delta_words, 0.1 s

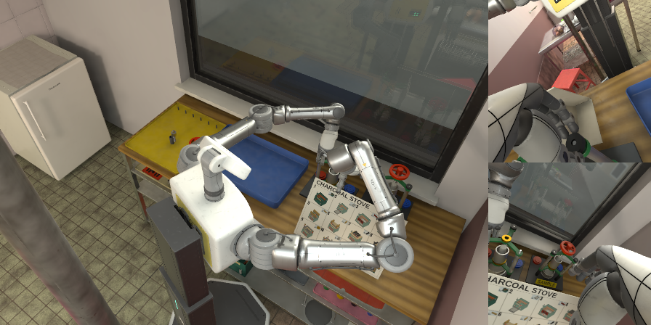R 383 1152 956, 0 100 0, 81 0 58, 104, tips 9 -10 133, 25 112 135, 6 113 135, -11 113 131. L 352 1371 1275, 1 100 -1, 32 1 95, 26, tips 15 -27 135, 25 -69 135, 6 -71 134, -11 -46 60. Base. Camera 2407, -1 74 67, 100 1 0

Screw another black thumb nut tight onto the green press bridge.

R near 1 tipaway 0t500500500m500500500r500500500 L left 2 near 1 tipaway 1 cw 1 tipleft 1 close 1t501497499i500499500m500499500r500500500 B500500500
